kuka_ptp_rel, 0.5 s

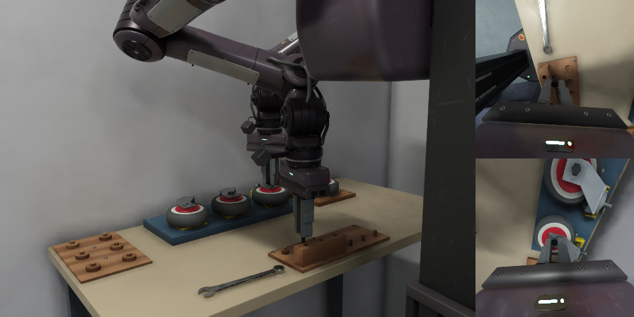R joints 94 6 -128 77 -53 11 -136, 509 -40 922, 0 0 -100, 87 49 0, 11. L joints 75 17 -119 125 -70 -31 100, 209 62 907, 0 0 -100, 99 -11 0, 14. Torso joints 860. Base. Camera -447 506 1202, 88 -42 -20, -44 -90 -3

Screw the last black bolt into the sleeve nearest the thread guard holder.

R: PTP_REL {A1 -7.27, A2 3.92, A3 12.22, A4 -2.79, A5 -9.71, A6 -8.17, A7 47.62}
R: GRIP(0.2)
L: PTP_REL {A1 0.04, A2 0.04, A3 0.03, A4 -0.06, A5 0.04, A6 0.11, A7 -0.12}
L: GRIP(0.4)
